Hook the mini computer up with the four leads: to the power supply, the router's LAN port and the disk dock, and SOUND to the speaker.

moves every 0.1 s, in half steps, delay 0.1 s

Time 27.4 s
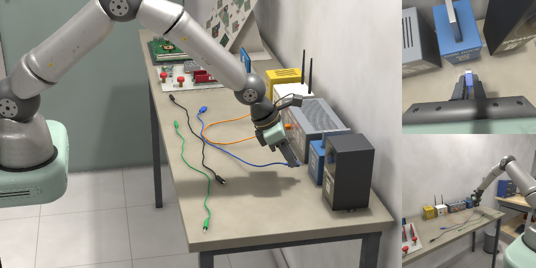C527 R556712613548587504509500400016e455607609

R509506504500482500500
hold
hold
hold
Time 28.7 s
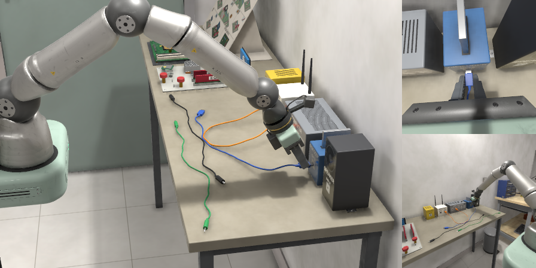C527 R562713613548587508516500401016e459612606

R519500504
R523502503
R521502504
R521500504
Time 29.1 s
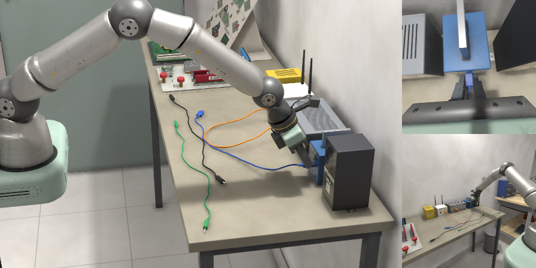C527 R564713614546588508516500401016e460614607

hold
hold
R509500502
R500500500
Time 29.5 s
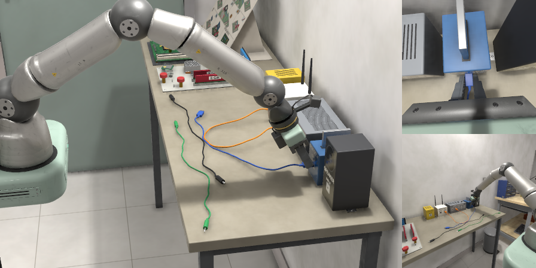C527 R564713614546588508516500401016e460614607

R498500500
hold
hold
R498500500500500500513
hold
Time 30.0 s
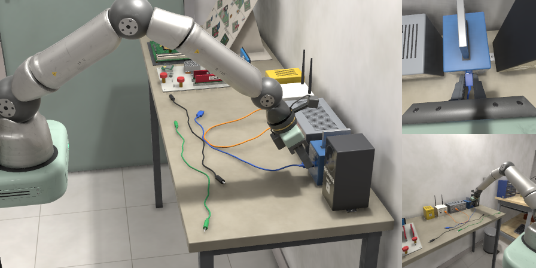C527 R564713614548587508516500401016e460613606

hold
hold
hold
hold
R484484501500496500500
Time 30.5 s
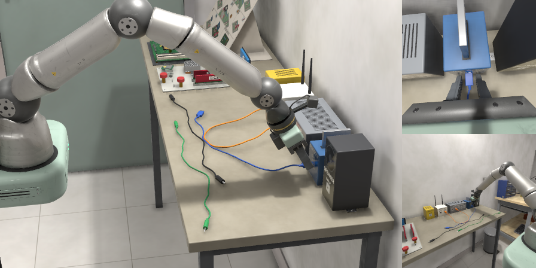C527 R564713614548587508516500401029e460613606

R464468505500492500500
R446462527500484500500
R435472554500474500500
R431486575500472500500
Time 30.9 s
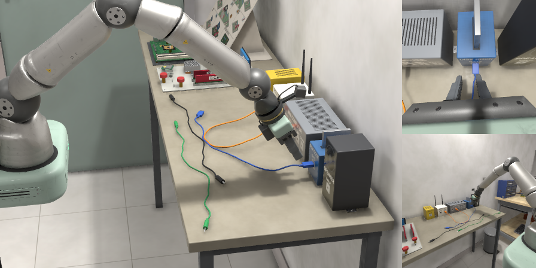C527 R553706620547587514529500404029e451604604

R432496587500472502500
R435502595500470502500
R437504594500470500500
R437504594500470500500
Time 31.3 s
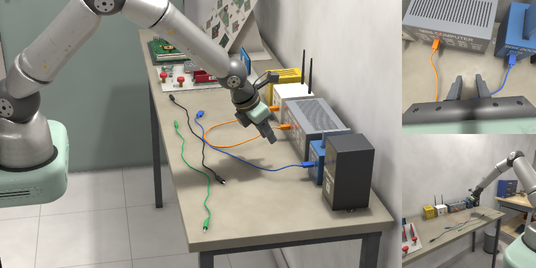C527 R538706640543587524549500413029e446598606

R437504594500470500500
R437504592502472502500
R437504592502472502500
R435506593500472500500
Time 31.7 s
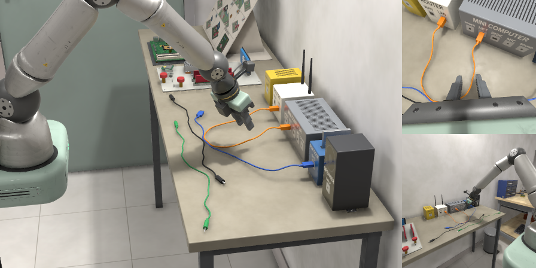C527 R524707661536587533567500426029e443595609

R435506595500472500500
R435504595500470500500
R437502592500470500500
R435504593500472502500
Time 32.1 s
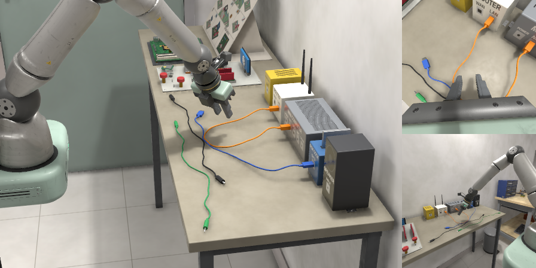C527 R509708682528587540582500443029e443594616

R437506592500472502500
R444510587500470500500
R453514579500472500500
R469522559500478500500
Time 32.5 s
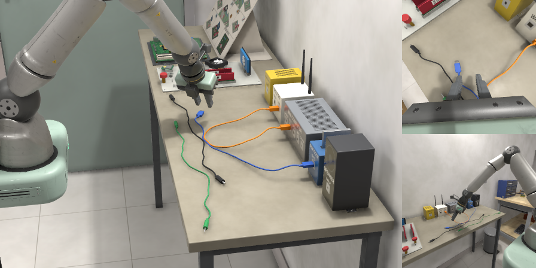C527 R496710702518587545593500462029e446596623

R488524539500484500500
R497514517
R499504504502498500500
hold
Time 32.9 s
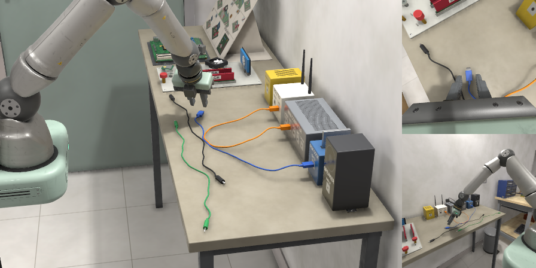C527 R494713707515587547595500470029e449599626

hold
R501514504498500500492
R502528508
R504532509500498502500
